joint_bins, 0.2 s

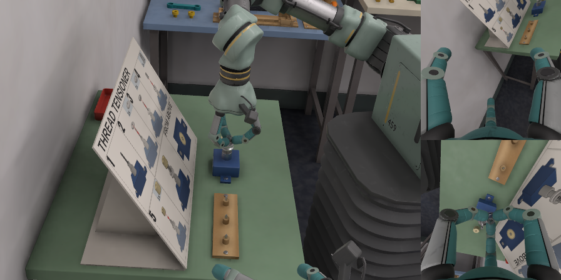R joints 113 25 -101 106 -101 100 -114, 450 -74 111, 0 1 -100, 94 -33 0, 10, tips 0 -13 132, 11 6 132, -11 6 132. L joints -25 126 -8 82 3 75 144, 514 415 207, 45 -77 -44, -85 -52 4, 142, tips 0 82 147, 71 -41 147, -71 -41 147. Torso joints 266. Base. Camera 679 816 742, -17 -81 -56, -98 17 5

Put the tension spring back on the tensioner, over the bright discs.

129 144 127 138 127 129 140 0 128 128 128 128 128 128 128 128 128 128 128 128 128 128 128 128 255 128 128 128 128 128 128 128 128 128 128 128 128 128
